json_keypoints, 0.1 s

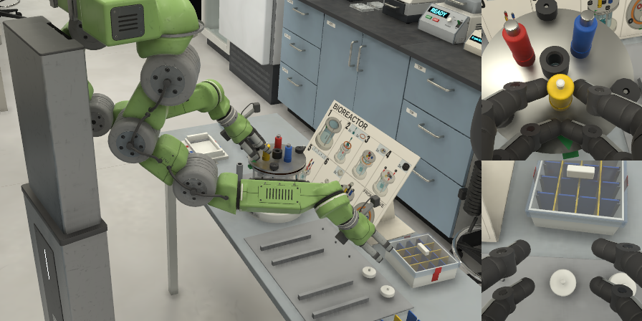R 530 -427 106, 66 -6 -75, -10 -100 0, 50, tips 19 -33 147, 18 33 147, -18 33 146, -18 -33 147. L 478 -7 200, 61 -22 -76, -36 -93 -1, 16, tips 19 15 146, 18 -18 147, -18 -6 143, -18 6 143. Base. Camera -481 -1223 1033, 51 71 -49, 82 -57 3
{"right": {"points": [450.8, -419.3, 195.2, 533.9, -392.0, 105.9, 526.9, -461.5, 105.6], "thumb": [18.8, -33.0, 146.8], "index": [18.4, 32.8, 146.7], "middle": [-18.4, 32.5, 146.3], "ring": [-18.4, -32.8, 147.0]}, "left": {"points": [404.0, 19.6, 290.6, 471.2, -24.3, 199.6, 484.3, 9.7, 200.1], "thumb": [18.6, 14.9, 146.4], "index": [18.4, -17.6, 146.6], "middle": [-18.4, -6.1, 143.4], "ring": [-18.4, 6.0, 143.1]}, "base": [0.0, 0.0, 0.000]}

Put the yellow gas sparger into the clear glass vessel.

{"right": {"points": [451.8, -419.3, 194.9, 534.8, -392.2, 105.5, 527.9, -461.6, 105.2], "index": [18.4, 33.6, 146.3], "middle": [-18.4, 32.1, 146.4], "ring": [-18.4, -32.6, 147.0]}, "left": {"points": [405.7, 20.0, 293.0, 471.9, -24.0, 201.2, 485.2, 10.4, 201.7], "thumb": [18.6, 15.7, 145.7], "index": [18.4, -18.1, 145.8], "middle": [-18.4, -5.9, 142.5], "ring": [-18.4, 6.1, 142.5]}, "base": [0.2, 0.0, 0.000]}
